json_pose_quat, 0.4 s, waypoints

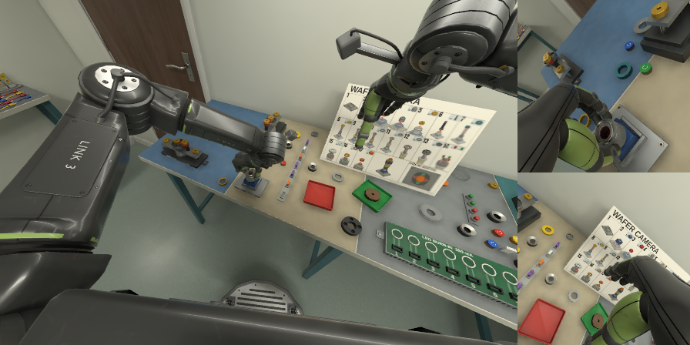R 451 -198 305, 0 0 -100, 94 -33 -1, 96, tips 15 -12 123, 21 106 124, 4 106 125, -13 107 122, -28 104 102. L 485 73 70, -1 0 -100, -65 -76 1, 33, tips 17 -22 124, 24 -69 125, 6 -70 125, -10 -43 56, -22 -42 51. Base. Head 6 50. Camera 99 4 546, 63 7 -77, 10 -99 0
{"right": {"position": [0.451, -0.198, 0.305], "rotation": [0.002, -0.816, -0.578, 0.001], "gripper": 0.096, "thumb": [0.015, -0.012, 0.123], "index": [0.021, 0.106, 0.124], "middle": [0.004, 0.106, 0.125], "ring": [-0.013, 0.107, 0.122], "little": [-0.028, 0.104, 0.102]}, "left": {"position": [0.485, 0.073, 0.070], "rotation": [0.003, 0.937, -0.349, -0.004], "gripper": 0.033, "thumb": [0.017, -0.022, 0.124], "index": [0.024, -0.069, 0.125], "middle": [0.006, -0.070, 0.125], "ring": [-0.010, -0.043, 0.056], "little": [-0.022, -0.042, 0.051]}, "base": [0.000, 0.000, 0.000], "head": [0.101, 0.880]}

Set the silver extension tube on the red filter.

{"right": {"position": [0.451, -0.197, 0.305]}, "left": {"position": [0.484, 0.074, 0.069], "rotation": [0.003, 0.704, -0.711, -0.002], "gripper": 0.017, "thumb": [0.017, -0.044, 0.118], "index": [0.022, -0.059, 0.123], "middle": [0.006, -0.061, 0.122]}}
